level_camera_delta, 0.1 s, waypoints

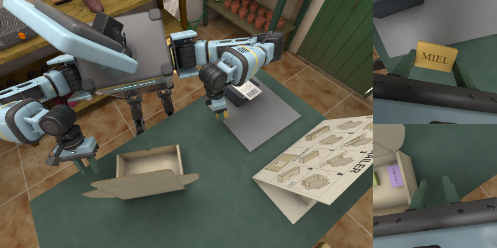R -374 615 179, 7 90 -42, -99 0 -15, 31. L 95 651 430, 19 98 3, 13 0 -99, 71. Base. Camera 734, -6 87 49, 100 7 0

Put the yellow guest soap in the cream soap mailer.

R500500499499500500500 L464492469500527500497 B501500500
